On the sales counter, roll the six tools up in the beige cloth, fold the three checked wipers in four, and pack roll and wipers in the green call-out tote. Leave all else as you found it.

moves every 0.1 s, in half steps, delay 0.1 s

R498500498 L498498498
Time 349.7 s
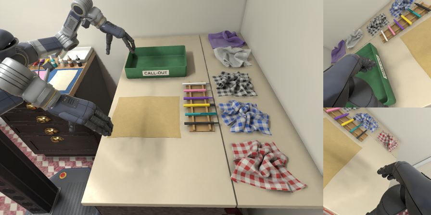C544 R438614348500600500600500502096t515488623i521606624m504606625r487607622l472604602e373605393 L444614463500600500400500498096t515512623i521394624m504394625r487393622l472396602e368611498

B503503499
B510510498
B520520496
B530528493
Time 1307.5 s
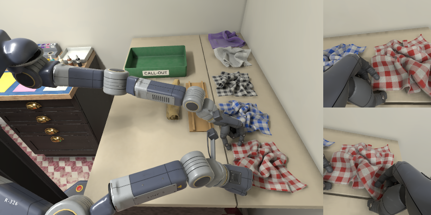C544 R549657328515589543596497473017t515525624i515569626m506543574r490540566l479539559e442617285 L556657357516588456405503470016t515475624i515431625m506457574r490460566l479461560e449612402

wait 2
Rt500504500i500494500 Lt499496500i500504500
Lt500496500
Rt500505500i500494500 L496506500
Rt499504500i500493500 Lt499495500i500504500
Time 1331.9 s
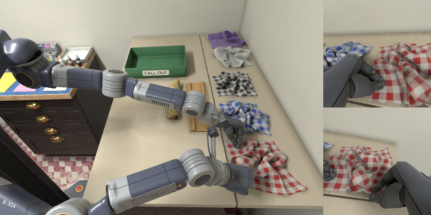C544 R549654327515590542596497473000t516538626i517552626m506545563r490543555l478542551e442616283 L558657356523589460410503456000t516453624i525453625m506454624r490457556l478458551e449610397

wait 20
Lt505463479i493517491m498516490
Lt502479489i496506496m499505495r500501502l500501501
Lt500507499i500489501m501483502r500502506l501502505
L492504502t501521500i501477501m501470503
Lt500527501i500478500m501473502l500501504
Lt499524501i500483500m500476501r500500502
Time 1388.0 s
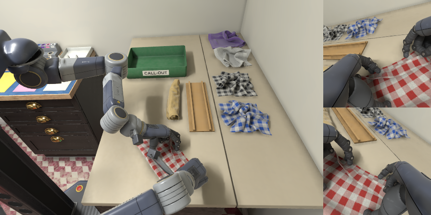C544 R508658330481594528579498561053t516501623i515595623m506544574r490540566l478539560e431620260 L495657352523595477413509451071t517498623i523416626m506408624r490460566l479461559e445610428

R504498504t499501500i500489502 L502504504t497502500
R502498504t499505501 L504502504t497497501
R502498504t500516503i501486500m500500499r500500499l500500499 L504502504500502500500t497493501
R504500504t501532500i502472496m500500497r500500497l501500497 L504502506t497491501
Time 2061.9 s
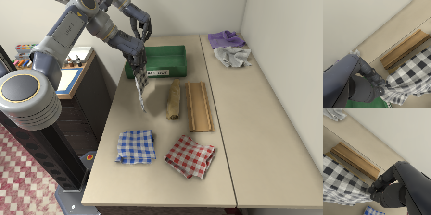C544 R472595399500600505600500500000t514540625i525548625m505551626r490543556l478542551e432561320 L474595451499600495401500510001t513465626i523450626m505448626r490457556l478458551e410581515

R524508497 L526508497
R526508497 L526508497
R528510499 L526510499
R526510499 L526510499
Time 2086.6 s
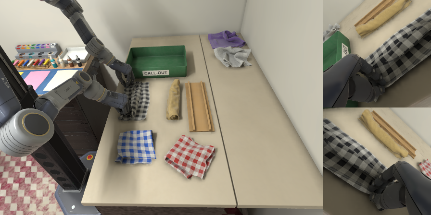C544 R447657407503600506599496511000t515538626i524551626m507552626r490540566l478539560e413589324 L444657456502600494400503508000t516461625i524451625m506447625r490460564l479461558e377581525

R496504498t501514495i498495498m499495497r500500498l501500498 Lr500500497
Rt502520492i497491496m499491496r500500497 L498504502i498505498m500507497l501500498
R498502496t503523492m499490496l501500497 Lr500500497l500500498
Ri498493497r500500497 Lt502482493l500500498
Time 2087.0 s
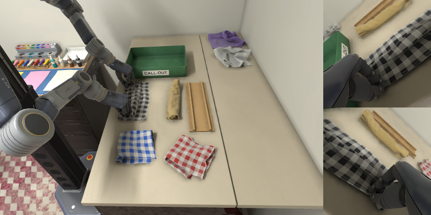C544 R447657407503600506599497511000t514538625i524548625m506551625r490540564l479539558e413589324 L445658456502600494400503508000t515460625i523455624m506448624r490460561l479460556e377581525

R498504496r500500497l501500497 Lr500499497l500500498
Ri497493497 Lr500499497l500499498
Rr500500497l500500498 L500506502l500499498
Rm500491496l500500498 Lr500499498l500499498
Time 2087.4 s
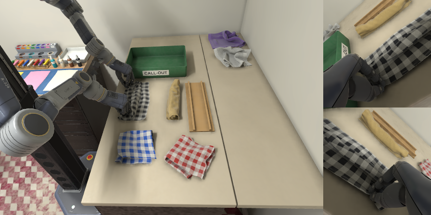C544 R446657407503600506599497511000t514539626i524548625m505551625r490540560l479539555e413589324 L445658456502600494400503508000t515460625i523454624m506448624r490459558l478459553e377581525

Rr500501497l500500498 L498504502
Rl500501498 Lr500499499l500499499
Rr500501498 Lr499499499
Rr500501498l500501499
Rl500501499 Lr499499499
Rr499501499
Rr499502499l500501499
Lr500499500
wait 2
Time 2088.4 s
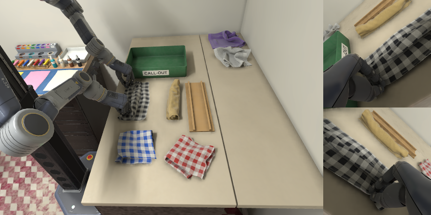C544 R447657407503600506599497511000t514539626i523548625m505550625r490543556l478542551e413589324 L445658456502600494400503508000t515460625i523454624m506448624r490457556l478458551e377581525

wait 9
R500502498
L500502502
R498498496 L500498502
R498496496 L498496502
R500494498i498492497 L498494502
R500490498 L498490502
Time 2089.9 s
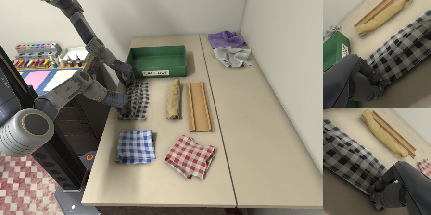C544 R447657407503600506599497511000t514539626i523548625m505550625r490543556l478542551e413589324 L445657456502600494400503508000t515460625i523454624m506448624r490457556l478458551e377581525

R498490498 L498490500
R498492498t502523492 L498490498502500498500
R498492498 L500490498
R500490498 L500492498
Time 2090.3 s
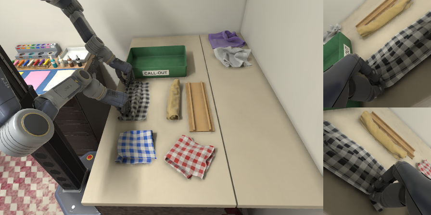C544 R447655407503600505599497511000t515539626i525549625m505550625r490543556l478542551e413588323 L445655456503600495400503508000t515460625i523454624m506448625r490457556l478458551e377580525

R500490500 L498490500
R500490500 L498490500
R500490498 L500490500
R500490498 L502488498
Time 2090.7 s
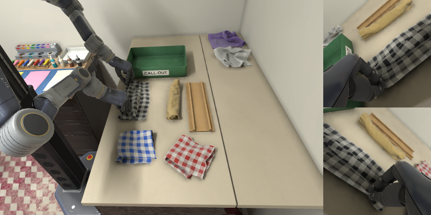C544 R447653407503600506599497511000t515540626i525549625m505550626r490543556l478542551e414588323 L445653456503600495400503508000t515460625i523454624m506448625r490457556l478458551e378580526

R502488498 L506486498
R504486498 L506486498
R504486498 L506488496
R504488498 L506488496
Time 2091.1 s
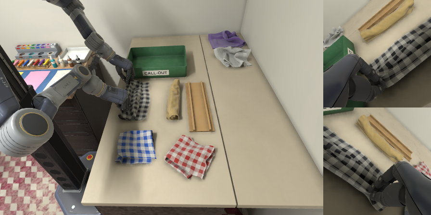C544 R448650406503600506599497511000t515540626i525549625m505550626r490543556l478542551e414587323 L446651456503600495400503508000t515460625i523454624m506448625r490457556l478458551e379579526

R504486498 L506486498
R504486498 L506486498
R504488498 L506486498
R502488496 L504486498
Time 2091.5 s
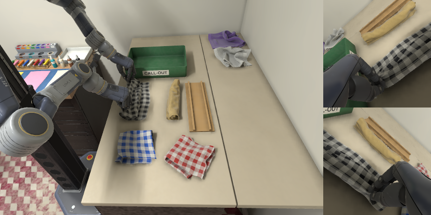C544 R450648406503600506599497511000t515540626i525549625m505550626r490543556l478542551e415586322 L448648456503600495400503508000t515460625i523454624m506448625r490457556l478458551e381579527

R502490498 L502490498
R500494498 L502494498
hold
hold
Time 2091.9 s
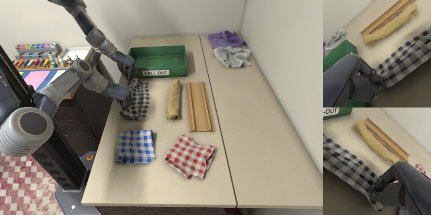C544 R450646406503600506599497511000t515540626i525549625m505550626r490543556l478542551e415586322 L450646455503600495400503508000t515460625i523454624m506448625r490457556l478458551e382578527

hold
R500496500e506494500 L500498500
R500494498e508492500 L502494498
R502492498500502500500 L504490498
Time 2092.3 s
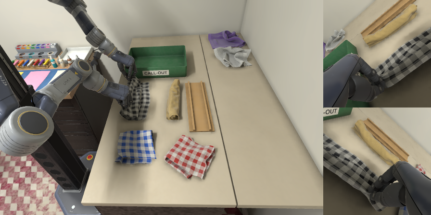C544 R451645406503600506599497511000t515540626i525549625m505550626r490543556l478542551e416585322 L450645455503600495400503508000t515460625i523454624m506448625r490457556l478458551e382578527

R504488496 L504488498
R506484496 L506484496
R508482496500502502500 L510482496500500502500
R508482496 L510480496
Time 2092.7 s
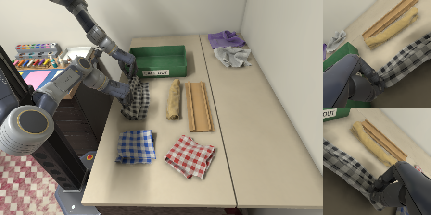C544 R452642405502600506600497509000t515540626i525549625m505550626r490543556l478542551e417584322 L452642455502600495400503508000t515460625i523454624m506448625r490457556l478458551e385577527

R506482496502502502500 L510480496498502502500
R506480496 L510480496
R506480496500502500500 L508480496
R508480496500502500500 L508482496
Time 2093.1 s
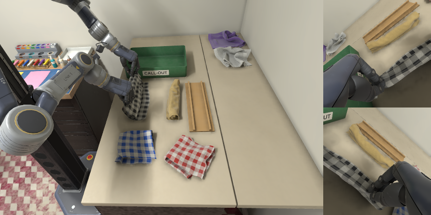C544 R454638405501600506600498508000t515540626i525549625m505550626r490543556l478542551e417583321 L455638454501600494400502509000t515460625i523454624m506448625r490457556l478458551e388576528

R508482496500502502500 L510482496500502500500
R508482496 L510480496500502502500
R506480496502502500500 L510480496
R508480496502502500500e508490498 L510480496
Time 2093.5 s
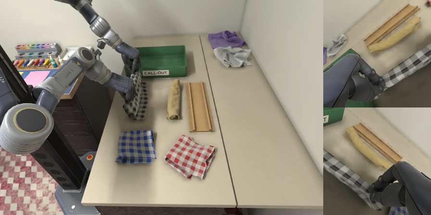C544 R457634404500600507600499506000t515540626i525549625m505550626r490543556l478542551e418582321 L457634454500600494400501510000t515460625i523454624m506448625r490457556l478458551e392574528

R506480496500502502500e512488500 L508480496498500500500
R506480496 L508482496
R506482496500502500500 L508480496500502500500
R508482496 L508480496e522486503
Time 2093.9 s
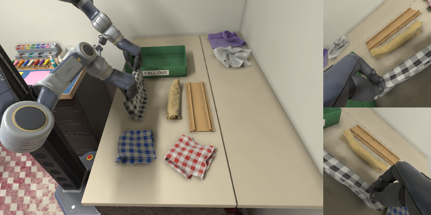C544 R459630404500600507600500505000t515540626i525549625m505550626r490543556l478542551e420580320 L460630453500600493401500510000t515460625i523454624m506448625r490457556l478458551e394572528

R508480496 L508480496
R506480496500502500500 L508480496
R506480496 L508480496
R506480496 L508480496
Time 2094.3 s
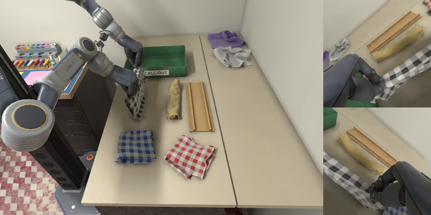C544 R460626403500600507600500504000t515540626i525549625m505550626r490543556l478542551e421579320 L462626453500600493401500511000t515460625i523454624m506448625r490457556l478458551e397570529

R506480496500502500500 L508482496500502500500
R506482496 L508482496
R506482496 L508480498
R504482496e508488498 L506482496
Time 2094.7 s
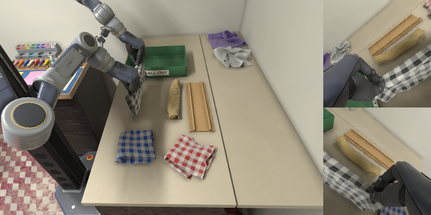C544 R463621402500600507600500503000t515540626i525549625m505550626r490543556l478542551e423577320 L464621452499600493401500511000t515460625i523454624m506448625r490457556l478458551e401568529

R504486496500502500500e508488498 L506486496
R502490496 L504490498
R500494498 L502492500
hold
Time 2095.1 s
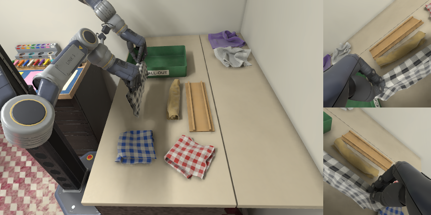C544 R464619402500600507600500502000t515540626i525549625m505550626r490543556l478542551e424576320 L466619452499600493401500512000t515460625i523454624m506448625r490457556l478458551e402567529

hold
hold
hold
hold
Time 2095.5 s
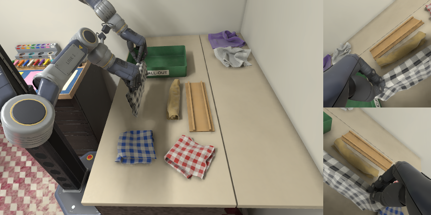C544 R464619402500600507600500502000t515540626i525549625m505550626r490543556l478542551e424576320 L466619452499600493401500512000t515460625i523454624m506448625r490457556l478458551e402567529

hold
hold
hold
hold
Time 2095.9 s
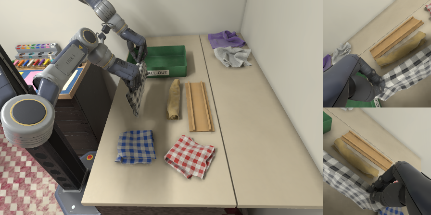C544 R464619402499600507600500502000t515540626i525549625m505550626r490543556l478542551e424576320 L466619452499600493401500512000t515460625i523454624m506448625r490457556l478458551e402567529

hold
hold
hold
hold
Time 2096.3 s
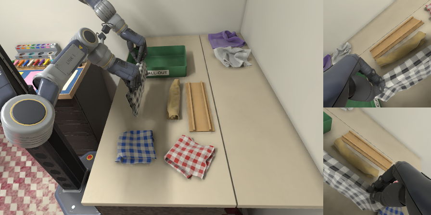C544 R464619402499600507600500502000t515540626i525549625m505550626r490543556l478542551e424576320 L466619452499600493401500512000t515460625i523454624m506448625r490457556l478458551e402567529

hold
hold
hold
Le492518494
Le475552481
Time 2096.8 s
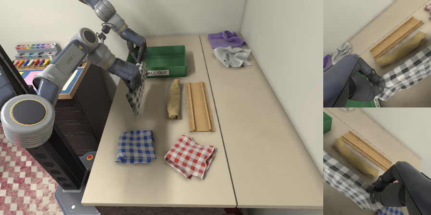C544 R464619402499600507600500502000t515540626i525549625m505550626r490543556l478542551e424576320 L466619452499600493401500512000t515460625i523454624m506448625r490457556l478458551e402567529

Le463574469
Le460576460
Le462572454
L498498498e464568449
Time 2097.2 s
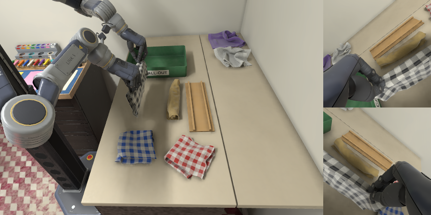C544 R464619402499600507600500502000t515540626i525549625m505550626r490543556l478542551e424576320 L466619452499600493401500512000t515460625i523454624m506448625r490457556l478458551e395581523

Le466564443
Le468560437
Le471556433
Le473550429
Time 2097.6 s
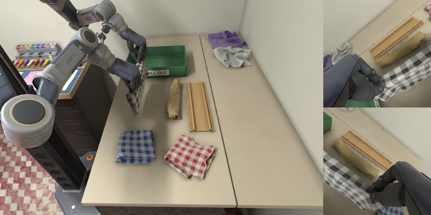C544 R464619402499600507600500502000t515540626i525549625m505550626r490543556l478542551e424576320 L466619452499600493401500512000t515460625i523454624m506448625r490457556l478458551e387595510

Le475544425
Le479538423
Le481532423
Le485526425
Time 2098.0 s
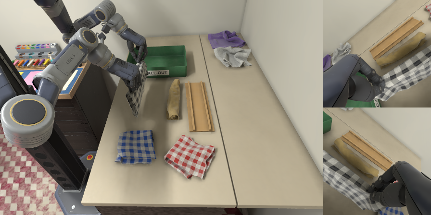C544 R464619402499600507600500502000t515540626i525549625m505550626r490543556l478542551e424576320 L466619452499600493401500512000t515460625i523454624m506448625r490457556l478458551e380607489

Le489518432
R498498500 Le492512444
Le496508456
Le497506466
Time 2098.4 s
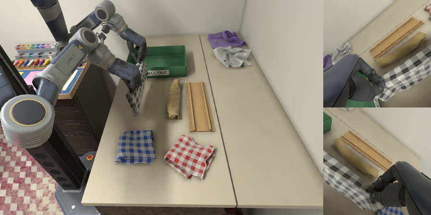C544 R464619402499600507600500502000t515540626i525549625m505550626r490543556l478542551e424576320 L466619451499600493401500512000t515460625i523454624m506448625r490457556l478458551e378610478

Le499504474
Le499502480
hold
Le500500488
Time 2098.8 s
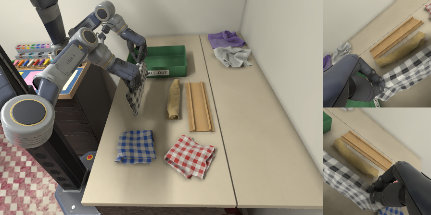C544 R464619402499600507600500502000t515540626i525549625m505550626r490543556l478542551e424576320 L466619451499600493401500512000t515460625i523454624m506448625r490457556l478458551e377611471

hold
Le500500490
L500500502
R502500498 L502500500
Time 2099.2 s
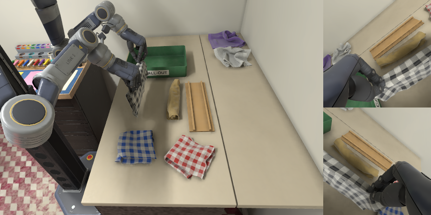C544 R464619402500600507600500502000t515540626i525549625m505550626r490543556l478542551e424575320 L466619452499600493401500511000t515460625i523454624m506448625r490457556l478458551e377611468

R506502498 L506500500
R512502498 L510502498
R516502499 L516504499
R520504499500500498500 L520504499
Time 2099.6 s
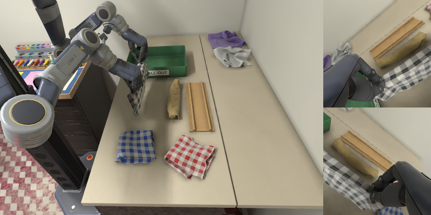C544 R465620402499600507600500502000t515540626i525549625m505550626r490543556l478542551e424575320 L468619451499600493401500512000t515460625i523454624m506448625r490457556l478458551e378611469

R524506497 L522506497
R524506497 L524506497
R522504499 L524504497
R522504497 L522504499
